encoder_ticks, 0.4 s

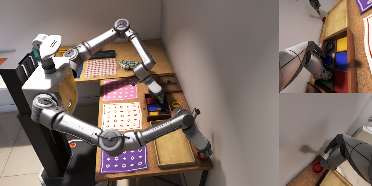R joints 74 40 -46 53 -144 78 -93, 877 -274 871, 29 18 -94, 53 -85 0, 17, tips 15 27 134, 17 73 135, 7 47 81, -11 43 71. L joints 100 60 -103 105 -114 40 -145, 637 141 838, 20 21 -96, -74 67 0, 38, tips 12 -13 134, 16 -87 136, 7 -47 80, -11 -44 71. Torso joints 573. Base. Camera 641 -988 1805, -8 78 -63, 100 8 -4
2889,2500,1524,2650,410,2940,995,17,15,27,134,17,73,135,7,47,81,-11,43,71,3184,2728,879,3248,748,2505,401,38,12,-13,134,16,-87,136,7,-47,80,-11,-44,71,573,0,0,2048

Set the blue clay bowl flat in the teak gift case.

2889,2500,1524,2650,410,2940,996,17,15,27,134,16,74,135,7,47,81,-11,43,72,3183,2703,876,3199,790,2486,343,40,12,-12,134,16,-89,136,6,-47,81,-11,-44,71,573,0,0,2048
